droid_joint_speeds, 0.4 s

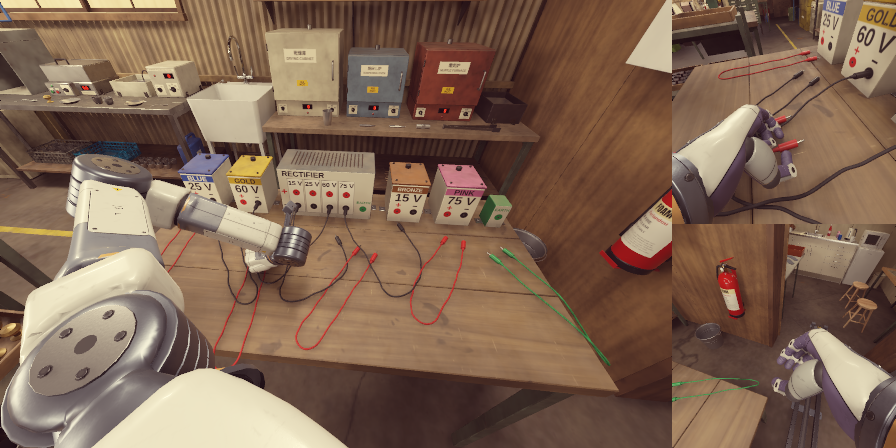R joints 113 67 -89 126 -116 94 -58, 525 -289 302, 42 28 -86, 55 -84 0, 22, tips 15 29 124, 21 65 126, 4 65 125, -12 66 122, -28 68 109. L joints 92 79 -127 124 -136 101 13, 369 505 2, 40 31 -86, 62 -79 0, 11, tips 18 -28 106, 17 -66 108, 7 -44 74, -10 -40 66, -22 -39 60. Torso joints 669. Base. Head 39 41. Camera 116 53 548, 59 47 -66, 62 -78 0

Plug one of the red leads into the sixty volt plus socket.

[0.00, -0.01, 0.00, -0.01, 0.00, 0.00, 0.00, 0.78, 0.000, 0.000, 0.000, 0.000, 0.000, 0.000, 0.000, 0.000, 0.000, 0.000, 0.000, 0.000, 0.000, 0.000, 0.000, -0.03, -0.02, -0.01, -0.03, -0.01, -0.03, 0.02, 0.98, 0.000, -0.006, 0.000, 0.001, 0.017, 0.000, 0.000, 0.000, 0.000, 0.000, 0.000, 0.000, 0.000, 0.000, 0.000, 0.000, 0.000, 0.000, 0.000, 0.00, 0.00]
